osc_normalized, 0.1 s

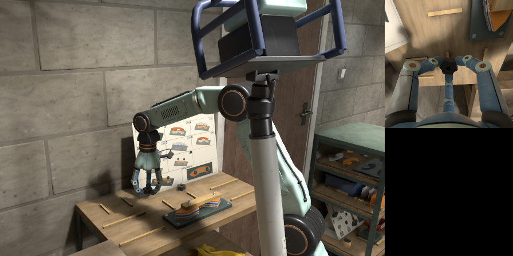R 486 76 948, 2 0 -100, -71 71 -1, 28, tips 0 -22 146, 19 11 146, -20 11 146. Base. Camera -340 767 1480, 64 -72 -27, -74 -67 2

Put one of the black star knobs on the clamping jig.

[-0.142, -0.081, -0.001, 0.000, 0.007, 0.173, 0.81, 0.000, 0.000, 0.000, 0.000, 0.000, 0.000, 0.000, 0.000, 0.000, 0.000, 0.000, 0.000]
